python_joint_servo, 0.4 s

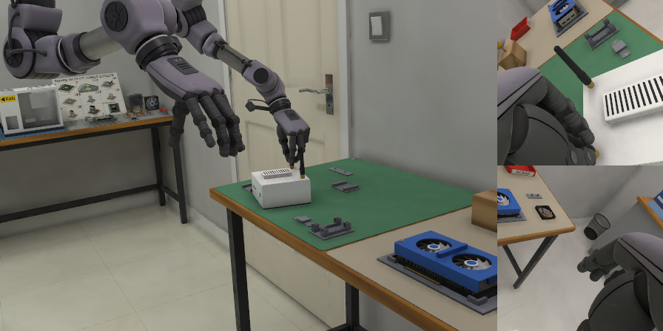R joints -14 8 119 5 -68 4, 400 -300 303, 0 0 -100, 100 0 0, 96, tips 15 -12 123, 26 105 124, 5 106 125, -16 106 122, -40 102 103. L joints -35 20 95 49 -29 -46, 205 341 101, -1 1 -100, -90 43 1, 4, tips 14 -36 124, 21 -54 125, 5 -56 125, -12 -43 56, -28 -40 50. Torso joints 764. Base. Camera 885 -922 475, -53 81 -26, 85 53 -7
right.servo_j([-0.247, 0.135, 2.077, 0.093, -1.181, 0.070])
right.gripper.move(0.096)
right.move_thumb(0.015, -0.012, 0.123)
right.move_index(0.026, 0.105, 0.124)
right.move_middle(0.005, 0.106, 0.125)
right.move_ring(-0.016, 0.106, 0.122)
right.move_little(-0.040, 0.102, 0.103)
left.servo_j([-0.612, 0.356, 1.662, 0.849, -0.502, -0.797])
left.gripper.move(0.004)
left.move_thumb(0.014, -0.036, 0.124)
left.move_index(0.021, -0.054, 0.125)
left.move_middle(0.005, -0.056, 0.125)
left.move_ring(-0.012, -0.043, 0.056)
left.move_little(-0.028, -0.040, 0.050)
torso.move(0.764)
base.move(0.000, 0.000, 0.000)

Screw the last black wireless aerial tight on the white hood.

right.servo_j([-0.247, 0.137, 2.078, 0.094, -1.181, 0.071])
left.servo_j([-0.406, 0.475, 1.521, 1.212, -1.087, -1.690])
left.gripper.move(0.000)
left.move_thumb(0.014, -0.052, 0.119)
left.move_index(0.020, -0.047, 0.123)
left.move_middle(0.005, -0.048, 0.122)
